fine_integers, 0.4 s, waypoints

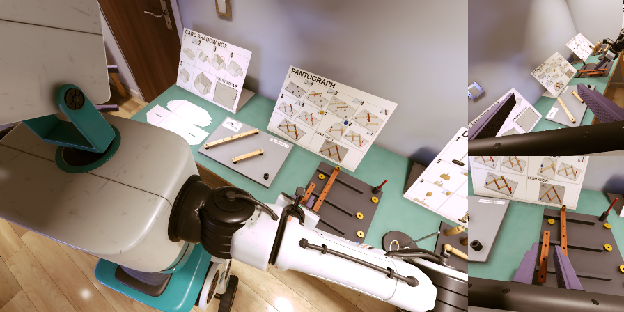R 328 -408 88, 73 -23 -64, -30 -95 0, 32. L 355 251 393, 49 -85 -19, -85 -42 -32, 128. Base. Camera -57 -305 835, 52 22 -82, 32 -95 -4
32791,-40777,8794,27055,-4114,12635,3179,35516,25057,39253,16430,-13489,16475,12800,0,0,0

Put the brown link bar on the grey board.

34640,-41505,4639,27047,-4139,12630,3179,35520,25058,39258,16449,-13479,16494,12800,1,1,3
